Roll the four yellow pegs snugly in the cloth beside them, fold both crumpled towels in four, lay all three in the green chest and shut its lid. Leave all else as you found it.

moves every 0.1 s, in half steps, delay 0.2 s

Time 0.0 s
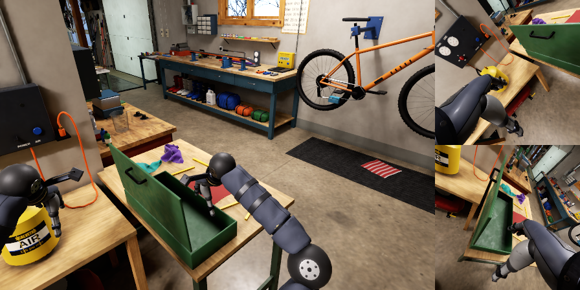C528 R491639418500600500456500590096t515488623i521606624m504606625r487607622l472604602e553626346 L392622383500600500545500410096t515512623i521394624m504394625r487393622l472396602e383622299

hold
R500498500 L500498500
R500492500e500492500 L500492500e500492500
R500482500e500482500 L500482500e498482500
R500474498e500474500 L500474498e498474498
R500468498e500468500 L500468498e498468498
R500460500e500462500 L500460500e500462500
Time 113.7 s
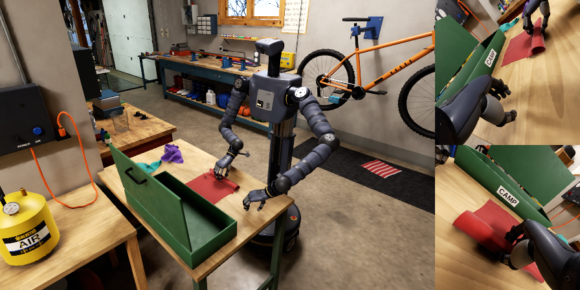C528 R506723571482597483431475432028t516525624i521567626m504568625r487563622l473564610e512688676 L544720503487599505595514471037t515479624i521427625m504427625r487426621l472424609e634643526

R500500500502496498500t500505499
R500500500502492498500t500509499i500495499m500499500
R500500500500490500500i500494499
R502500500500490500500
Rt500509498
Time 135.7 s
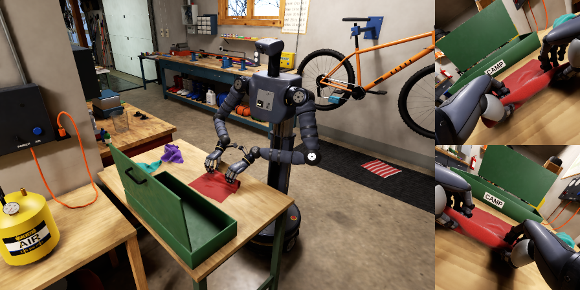C528 R493721587491590457437461433016t515534623i521561624m504567624r487563622l472564609e502680704 L516720563464593490574534558011t516466623i521439625m504440625r487442622l473442610e627678552

hold
Rt501504499i500497500m500499500r500499500l501498500
Ri500496500m500499500r500499500
hold
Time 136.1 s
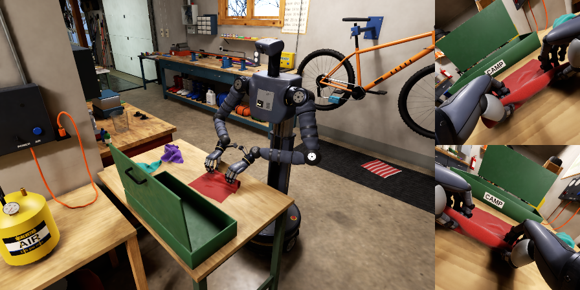C528 R493721587491590457437461433014t515534623i521561625m504565624r487560622l472562609e502680704 L516720563464593490574534558011t516466623i521439625m504440625r487443622l473442610e627678552

Rt500505499m500498500r500498500l500499500
Ri499495499l500499500
hold
Rt501506499m500499500r500498500l500499500
Ri500494498m500499500l500499500
Rl500498500
Rt501507498m500499500r501498499
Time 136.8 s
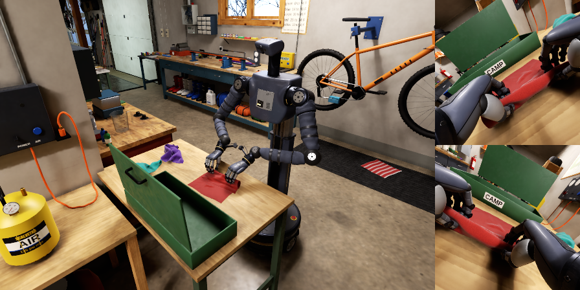C528 R493721587491590457437461433013t515534623i521561625m504562624r487559622l473560609e502680704 L516720563464593490574534558011t516466623i521439625m504440625r487443622l473442610e627678552

Rm500499500
Ri500494499
Rr500498500
Rm500499500
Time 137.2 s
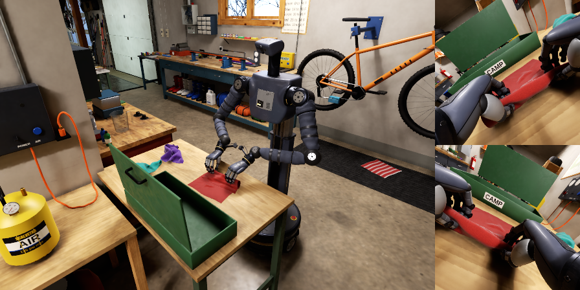C528 R493721587491590457437461433012t515534624i521560625m504561624r488558622l473558609e502680704 L516720563464593490574534558011t516466623i521439625m504440625r487443622l473442610e627678552

Rt500508498i499493498l500499500
Rr500497499
Rt500509498m500499500
R500498498500500498500 L500498498502500498500
R498496498502500496500i500493498l500499500 L498498498504500496500
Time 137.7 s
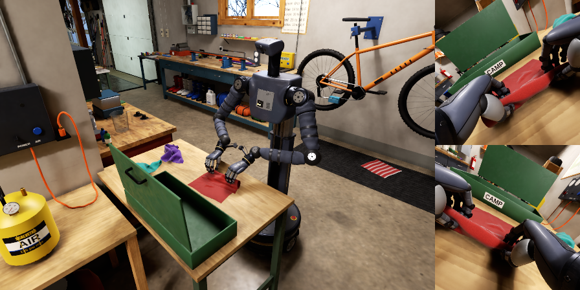C528 R493721587491590457437461433012t515533624i521560626m504560625r487558622l473558609e502680704 L516720563464593491574534558011t516466623i521439625m504440625r487443622l473442610e627678552

R494494497507500493500m500499500r500497499 L496496496505500493500
R493494495511500491500t501510497i500492498 L495494494507500491500
R493494495511500489500 L493492493511500489500
R493492495511500487500m500499500r501497500l500499500 L493494493511500487500
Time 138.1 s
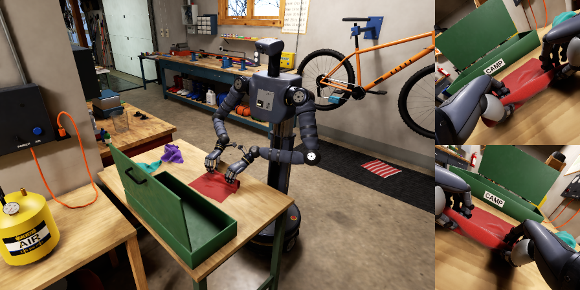C528 R492720586495592461435467431012t515533624i521560626m504560625r487557622l472557609e499679702 L515720563469595494576529559011t516466623i521439625m504440625r487443622l473442610e625677551

R491492495513500487500 L493494493511498487500
R493496495513500487500 L493496493513500487500
R493498495513500487500t500511497 L493498493513500487500
R493498493513500487500r500497499e473484477 L493498493511500487500
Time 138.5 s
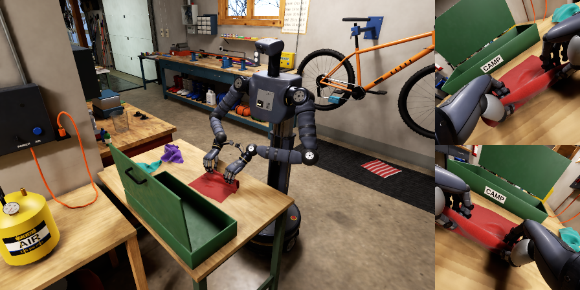C528 R491719586504595469433480429011t516533624i521560626m504559625r487557623l472556609e494676698 L514719562478598502578516561011t516466623i521439625m504440625r487443622l473442610e621674548

R491498493513500487500 L493498493511500489500
R491500493513500487500 L493500493511500489500
R493500493512500485500 L493502493511500487500
R493502493513500487500m500499500 L491502493511500487500
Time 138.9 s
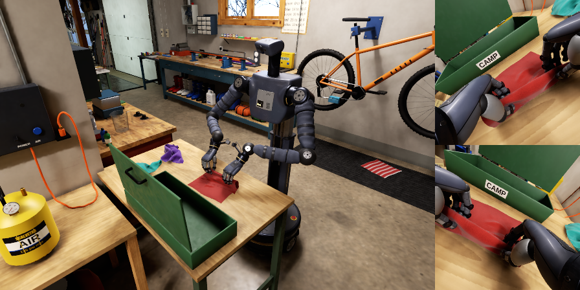C528 R490719584515597480431496427011t515533624i521559626m504559625r487557623l472556609e489673693 L513719560488599512579502562011t516466623i521439625m504440625r487443622l473442610e617672545

R491502493513500487500 L491504491513500487500
R493504493513500487500r501497499 L491504491513500489500
R493504493513500487500i499492497 L493504493511500489500
R493504495511500489500r500497499 L493504495509500491500
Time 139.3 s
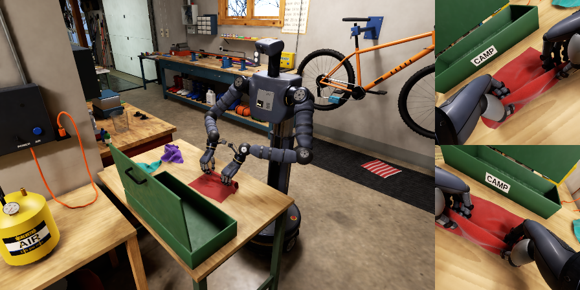C528 R488720583525596489431510428011t515533624i521559626m504559625r487556623l472556609e486671688 L512720559498598521578489561011t516466623i521439625m504440625r487442622l473442610e612671544

R496504496507500493500 L496504496505500493500
R498504498504500496500 L496502498504500496500e489492495
L498502498
hold
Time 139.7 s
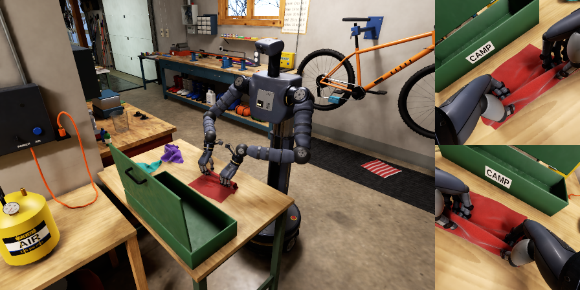C528 R488720583530595493432517428011t515533624i520560626m504559625r487554622l472556609e485670685 L511720558502597525578483561012t516466624i521439625m504440625r487442622l473442610e609669543

Rt501511497
hold
hold
R502502500498500502500 L500500502498498500500
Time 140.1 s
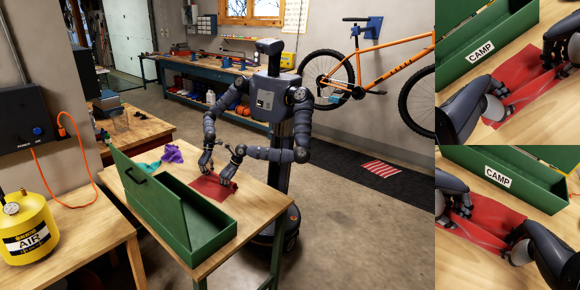C528 R488720582530595493432517428011t515533624i520560626m504559625r487554622l472556609e485670685 L511720558502597525578483561012t516466624i521439625m504440625r487443622l473442610e608669543

R502502502496500504500 L502500502496498502500
R507502505493500509500 L502500504495500507500
R509502507489498511500 L502502504493500509500
R511502507487498513500 L504502504491500511500
R511502507487500513500 L505500506491500509500
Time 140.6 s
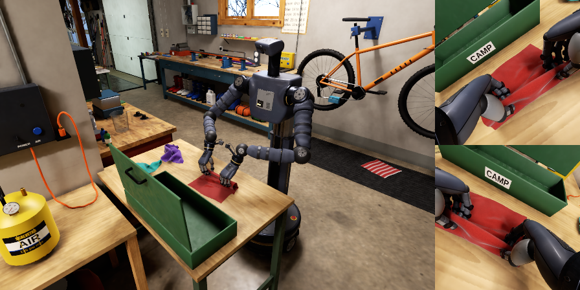C528 R488720583526596490431511428011t515533624i520560626m504559625r487554622l472556609e486671688 L511720558499598521578487562012t516466624i521440625m504440625r487442622l473442610e610670544

R509500505491500511500 L502500504493500507500
R504500502495500507500 L500500502496500504500
R502500500
L500500500
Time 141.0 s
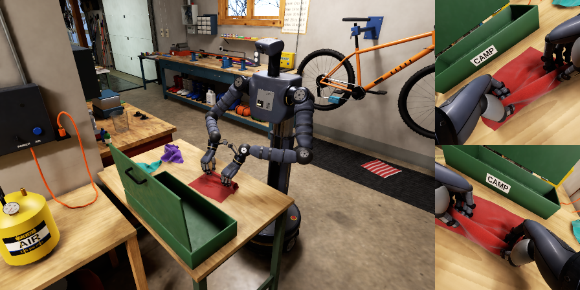C528 R490720584517597482431499427011t516533624i520560626m504559625r487555622l472556609e489673691 L512720559493598516579496562012t516466624i521440625m504440625r487442622l473442610e613671545

hold
hold
hold
hold
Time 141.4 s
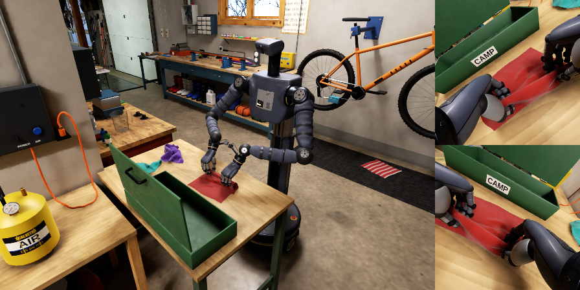C528 R490720584517597482431499427011t516533624i520560626m504559625r487555622l472556609e489673692 L512720559492598516578496562012t516466624i521440625m504440625r487442622l473442610e613671545

R500496500i500492498m500499499 L500498500
R500494500t500504499i500497499m500503500r500504500l499505501 L500496500t500498499i500499499m500498500r500497500l499495500
Rt499494500i501507500m500510501r500511500l500511501 L500496500t500507500i500492500m500491500r501492499l500492500
Rt499488500i500512499m500513500r501515500l500515500 Lt499513501i500488501m500488501r501487499l500488500
Rt499486500i500513499m500510500r501510499 Lt499513501m500490501r500488500
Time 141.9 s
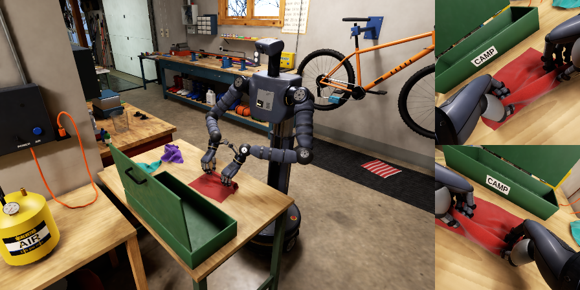C528 R490720584517597482431499427012t516533624i521561626m504561625r487557622l472558610e489673692 L512720559493598516578496562013t516466623i521439625m504439625r487440622l472439610e613671544

Rt500492500i500508500r500509499l501509499 Lr500492500l500491500
Ri500503500l500506500 Lt500503500l500494500
Rr500504500
Ri500499500
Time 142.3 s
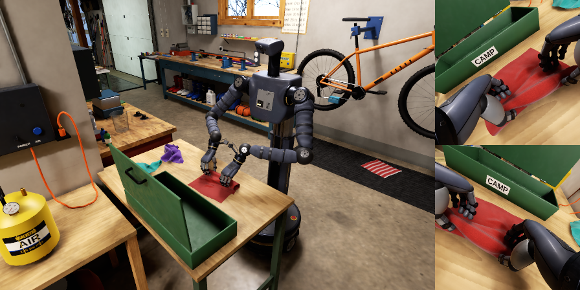C528 R490720584517597482431499427037t515521624i521574625m504573625r487571621l473573609e489673692 L512720559493598516578496562037t515479624i521428626m504427626r487427622l473427610e613671544

hold
hold
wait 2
R500492500 L500492500
R498482500t500499500i500501500m500501500r500501500l500501500e488490501 L500482498i500499500m500499500r500499500l500499500
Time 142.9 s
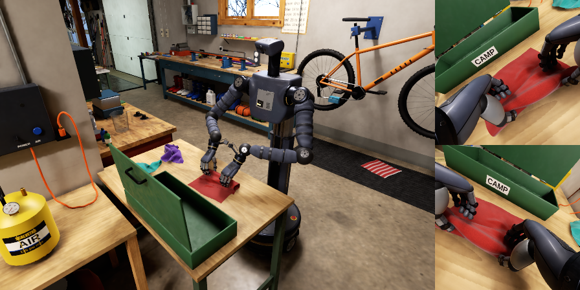C528 R490720584517597482431499427037t515520624i521573625m504573625r488573621l472576610e489673692 L512720559493598516578496562037t515480624i521428626m504427626r488427622l473425610e613671544

R494468501 L502470496
R492460501m500501500 L501462492498500500500
R487466495503496506500 L498466486496502500500
R481476488507494509500 L494474483492506499500
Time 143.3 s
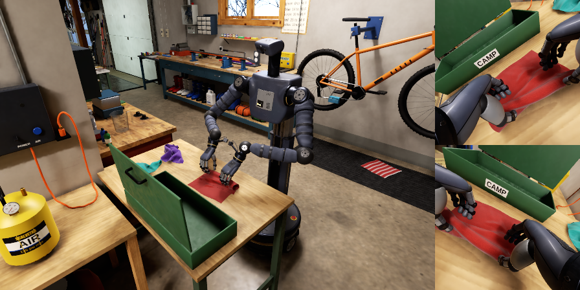C528 R489714584517597482431499427039t515520624i521574625m504574625r488574621l472576610e486670691 L512714558492599515578497562038t515480624i521427626m504426626r488426622l473424610e613669543

R472484479509492511500l500499500 L489482473490508499500
R463486472509490513500t500502500i500499500r500499500 L484486462488508499500r500501500
R456492467507490513500t500501500m500499500 L481492456488508499500
R456494467507492511500 L479492456488508499500e486480483
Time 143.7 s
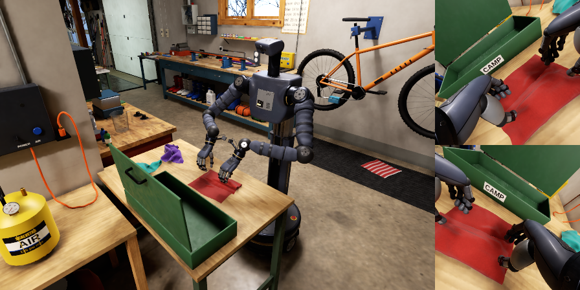C528 R482709580510599488436497423039t515520624i521574625m504574625r488574621l472576610e483667685 L510710552493599508581500558038t515480624i521427626m504426626r488426622l473424610e611666540

R465496474505496510500 L484496466492506501500e489482487
R478498482503498506500 L489498475496504500500
R491498493 L495500489
R498498498 L498500498498500500500
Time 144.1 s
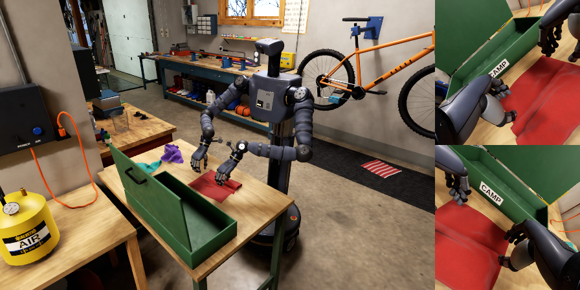C528 R475709575504600493439497421037t515521624i521573625m504573625r488573621l472576610e481665679 L506709544494600503584504554038t515480624i521427626m504426626r488427622l473424610e609663538

L500500502
hold
hold
hold
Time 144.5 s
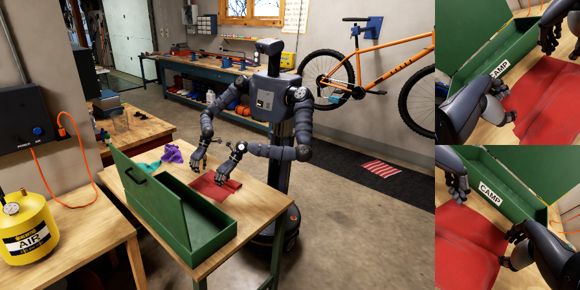C528 R474709574503600493439496421037t515521624i521573625m504573625r488573621l472576610e481665678 L506709544494600502584504554038t515480624i521427626m504426626r488427622l473424610e609663538

hold
hold
hold
hold
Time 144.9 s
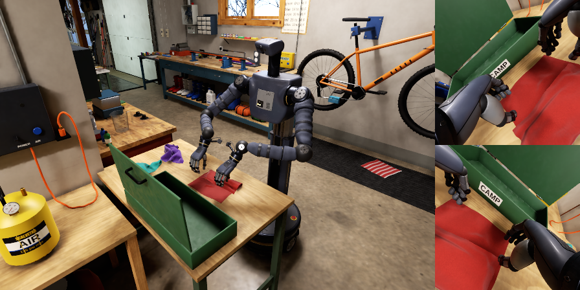C528 R474709574503600493439496421037t515521624i521573625m504573625r488573621l472576610e481665678 L506709544494600502584504554038t515480624i521427626m504426626r488427622l473424610e609663538

hold
hold
hold
hold
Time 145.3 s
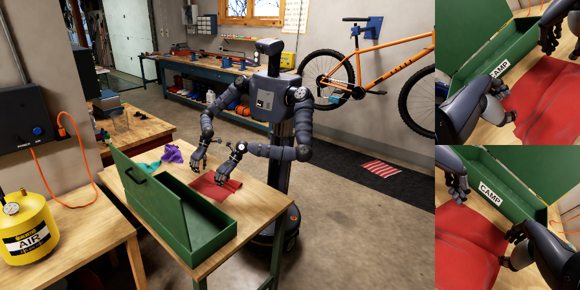C528 R474709574503600493439496421037t515521624i521573625m504573625r488573621l472576610e481665678 L506709544494600502584504554038t515480624i521427626m504426626r488427622l473424610e609663538

hold
hold
hold
hold
